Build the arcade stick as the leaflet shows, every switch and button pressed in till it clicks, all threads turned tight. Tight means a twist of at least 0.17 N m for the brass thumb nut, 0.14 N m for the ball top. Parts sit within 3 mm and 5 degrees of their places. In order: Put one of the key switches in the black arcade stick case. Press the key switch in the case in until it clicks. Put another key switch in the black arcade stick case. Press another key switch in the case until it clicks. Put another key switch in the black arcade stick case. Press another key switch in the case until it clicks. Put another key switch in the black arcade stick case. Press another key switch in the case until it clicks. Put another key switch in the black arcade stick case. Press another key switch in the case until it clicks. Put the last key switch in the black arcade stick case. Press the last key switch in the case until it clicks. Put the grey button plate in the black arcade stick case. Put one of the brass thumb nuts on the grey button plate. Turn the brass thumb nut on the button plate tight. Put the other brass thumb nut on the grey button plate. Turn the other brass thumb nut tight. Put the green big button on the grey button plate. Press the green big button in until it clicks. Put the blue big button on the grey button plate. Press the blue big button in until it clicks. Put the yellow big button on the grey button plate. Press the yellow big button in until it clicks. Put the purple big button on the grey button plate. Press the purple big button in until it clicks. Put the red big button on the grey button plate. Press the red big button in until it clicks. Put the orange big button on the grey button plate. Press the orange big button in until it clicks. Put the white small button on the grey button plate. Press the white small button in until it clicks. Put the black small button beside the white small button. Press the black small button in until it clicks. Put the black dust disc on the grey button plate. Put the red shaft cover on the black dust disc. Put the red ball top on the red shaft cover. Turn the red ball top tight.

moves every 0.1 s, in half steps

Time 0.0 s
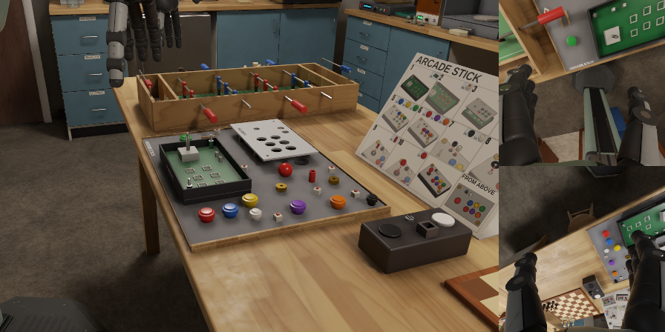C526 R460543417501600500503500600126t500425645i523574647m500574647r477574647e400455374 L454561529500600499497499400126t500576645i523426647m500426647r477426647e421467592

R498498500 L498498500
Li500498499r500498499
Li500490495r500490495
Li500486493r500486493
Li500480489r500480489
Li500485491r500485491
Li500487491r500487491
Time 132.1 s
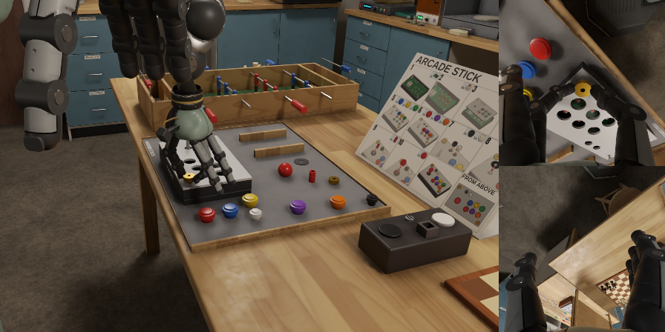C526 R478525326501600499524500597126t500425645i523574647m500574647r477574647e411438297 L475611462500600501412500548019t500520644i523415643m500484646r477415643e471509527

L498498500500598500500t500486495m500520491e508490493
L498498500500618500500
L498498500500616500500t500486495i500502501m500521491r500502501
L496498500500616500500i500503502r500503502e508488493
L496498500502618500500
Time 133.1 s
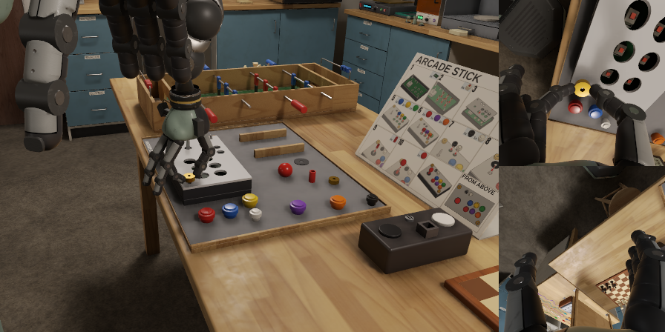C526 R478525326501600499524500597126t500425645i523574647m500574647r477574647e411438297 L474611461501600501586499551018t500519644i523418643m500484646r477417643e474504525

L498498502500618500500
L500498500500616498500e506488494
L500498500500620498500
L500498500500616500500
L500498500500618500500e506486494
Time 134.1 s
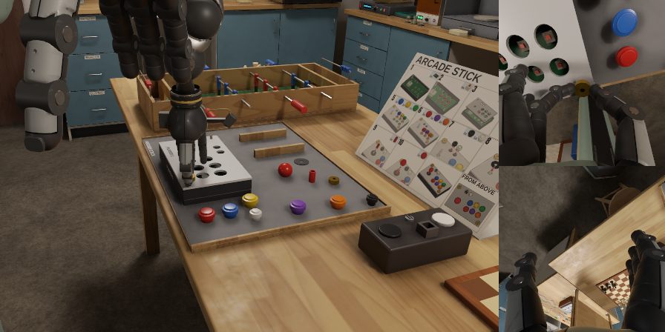C526 R478525326501600499524500597126t500425645i523574647m500574647r477574647e411438297 L475611461501600500489500401017t500519644i523422645m500484646r477422645e477498523

L500498498500618500500e500502502
L500498498500618500500
L498498498500608500500
L498498498500568500500
hold
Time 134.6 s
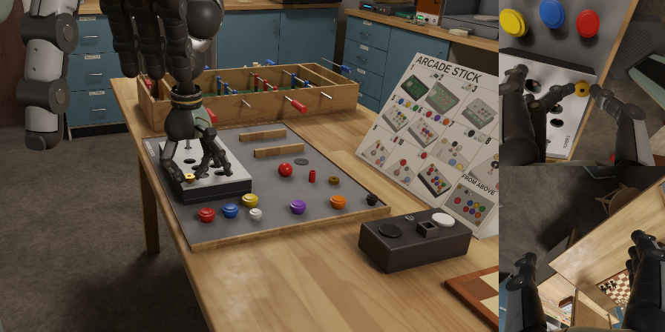C526 R479525327501600499524500597126t500425645i523574647m500574647r477574647e411438297 L475611461501600501413501451017t500519644i523422645m500484646r477422645e478497522

L498498500498504500500
hold
hold
L498498500500498500500t500490497m500516494
L500498500500494500500t500497499m500506498
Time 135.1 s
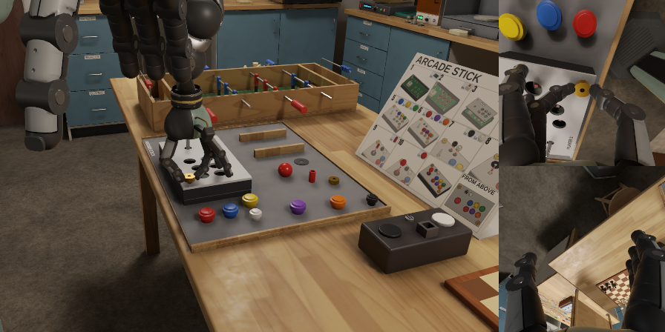C526 R478525327501600499524500597126t500425645i523574647m500574647r477574647e411438297 L475611461501600500412501452018t500519644i523422645m500484646r477422645e477497522

L500498500500484500500t500501500m500499500
L498500500500470500500
L498500500500438500500m500499500
L498500502500404500500t500500499
L496498502500388500500t500502500m500498500e496510504
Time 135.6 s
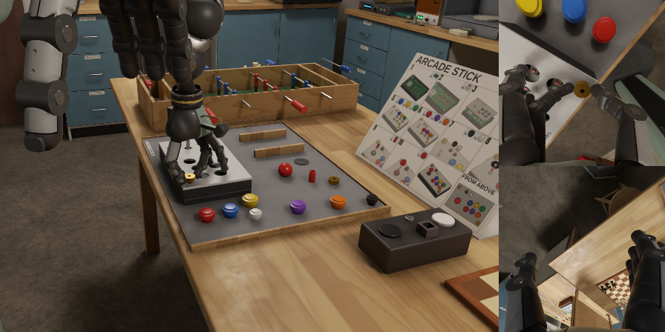C526 R479525326501600500524500597126t500425645i523574647m500574647r477574647e411438297 L475611461501600500442500418022t500521645i523422645m500481647r477422645e476499524

L496498502500384500500t500503500
L496498502500384500500t500502500
L496500500500384500500t500501500i500490495m500498500r500490495
L496500500500388500500i500486492m500498500r500486492e498508500
L498498500500386500500i500483489r500483489
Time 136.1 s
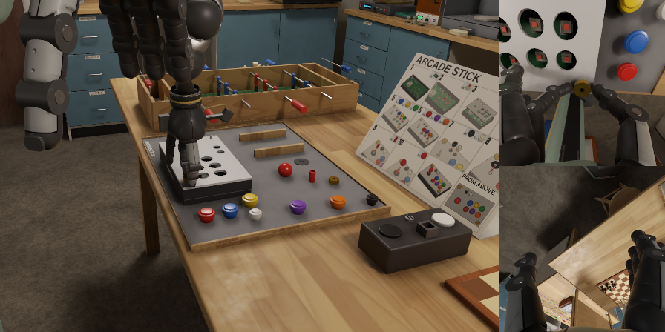C526 R478525326501600499524500597126t500425645i523574647m500574647r477574647e411438297 L474611462501600500544500410027t500523644i523414642m500479647r477414642e475502525

L498498498500384500500i500485489r500485489
L498500498500386500500i500489492r500489492
L498500500500388498500i500493494r500493494e500508498
L498498500500386498500
L498498498500384500500i500499499r500499499
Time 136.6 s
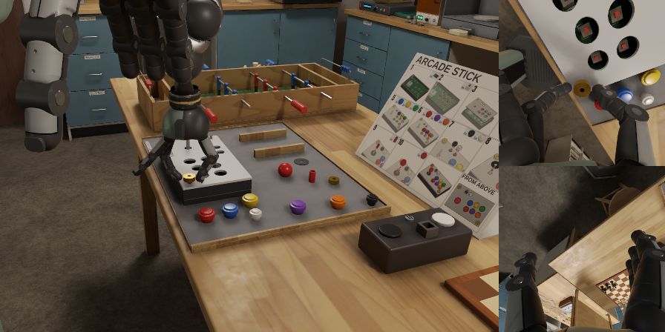C526 R478525326501600499524500597126t500425645i523574647m500574647r477574647e411438297 L474611461502600501600498497027t500523644i523400631m500478647r477400631e474505526

L498498500500386500500i500496496r500496496
L498500500500386500500i500496496r500496496e500506500
L498498500498386500500i500496496r500496496
L500498500500386500500i500498498r500498498
L498498500500388500500
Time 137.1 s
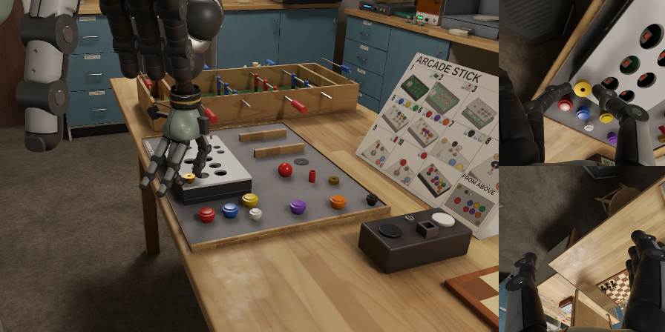C526 R479525326501600499524500597126t500425645i523574647m500574647r477574647e411438297 L474611461501600501550498586028t500523644i523400632m500478647r477400632e473507526

L500500500500386500500e500504498
L500500500500384500500
L500498500500384500500
L498498502500386500500
L498498502500386498500e496508504
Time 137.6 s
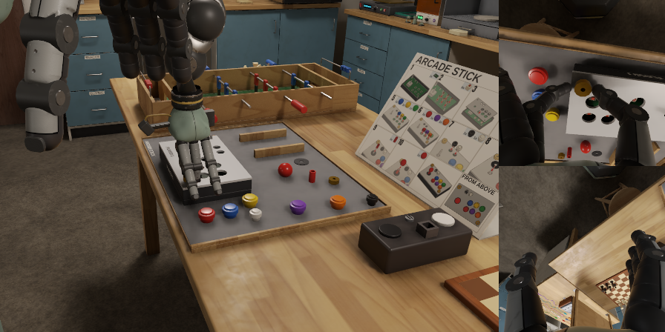C526 R479525326501600499524500597126t500425645i523574647m500574647r477574647e411438297 L475611461500600501448499585028t500524644i523401632m500478647r477401632e471510527

L498498500500386498500
L498500500498386500500
L498500500498394500500e496504504
L498498502500434500500
L498498500500476500500
